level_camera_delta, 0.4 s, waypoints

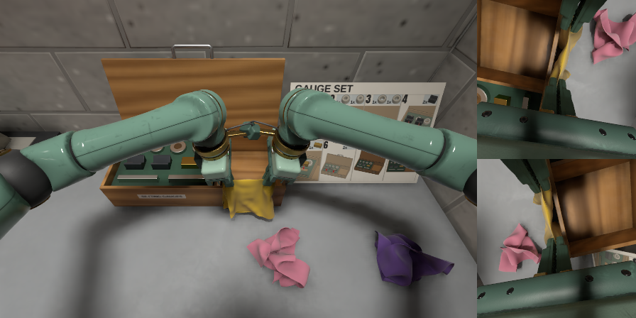R 70 445 310, -21 98 4, 2 -4 100, 3. L -23 447 309, 20 98 4, 0 4 -100, 3. Base. Head 0 50. Camera 602, 0 77 64, 100 0 0

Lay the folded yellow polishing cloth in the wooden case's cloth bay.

R501596596501500500502 L501595598501499500497 B500500500
